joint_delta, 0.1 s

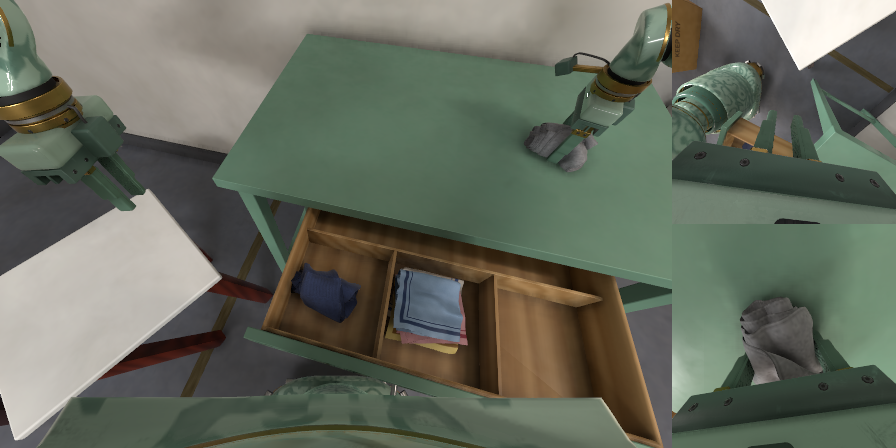R joints 116 48 -120 54 -98 89 -83, 634 -477 795, 1 -1 -100, 86 -52 1, 71. L joints 110 69 -86 120 144 -120 2, 437 306 880, -14 -7 -99, 99 0 -14, 21. Torso joints 172. Base. Head 0 60. Camera 212 0 1186, 50 0 -87, 0 -100 0

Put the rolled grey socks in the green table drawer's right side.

R500499500497501501498496 B500500500
